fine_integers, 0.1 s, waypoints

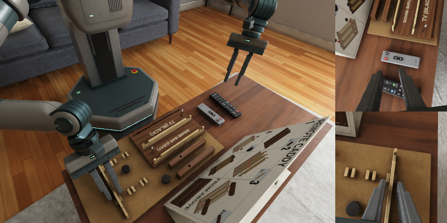R 678 -303 458, 44 1 -90, 0 -100 -1, 22. L 632 257 592, 15 -40 -91, -94 -35 -1, 32. Camera 915 -307 1014, -52 44 -73, 62 79 3
67837,-30317,45836,-30543,18,-7097,2191,63166,25701,59237,23370,-16301,5250,3198

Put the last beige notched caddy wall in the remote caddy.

67888,-30248,45884,-30542,3,-7093,572,63086,25741,59260,23382,-16290,5239,3198
